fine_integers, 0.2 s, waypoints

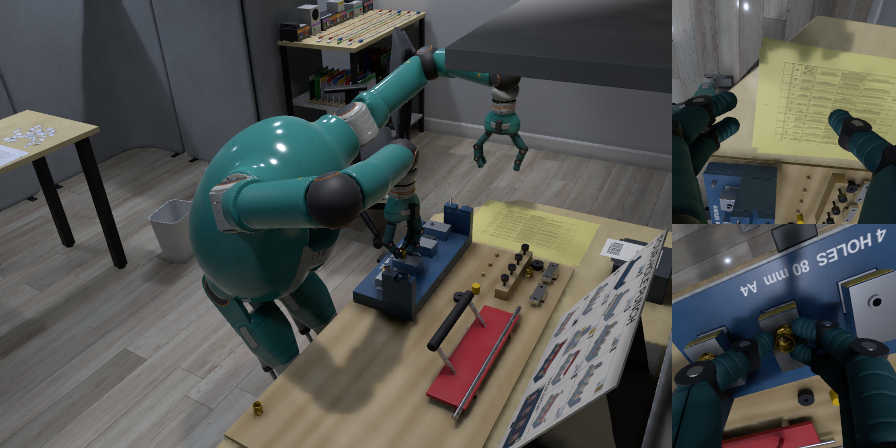R 353 -6 92, 0 0 -100, 30 95 0, 13, tips 0 -17 145, 12 14 147, -12 12 146. L 427 404 145, 0 -1 -100, 100 7 0, 75, tips 0 46 145, 12 -46 146, -12 -46 146. Base. Camera 886 -1003 852, -50 70 -52, 84 54 -7
35337,-591,9233,4798,31039,6,1260,0,-1671,14513,1151,1434,14688,-1151,1163,14627,42699,40442,14458,21316,22977,-46,7454,0,4610,14506,1151,-4556,14624,-1151,-4553,14610,0,0,0

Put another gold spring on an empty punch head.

35281,-732,11308,4798,31036,13,2777,0,-2330,14513,1152,2184,14685,-1152,2192,14623,42693,40443,14465,21314,22977,-46,7508,0,4633,14505,1151,-4591,14625,-1151,-4588,14610,3,-3,0
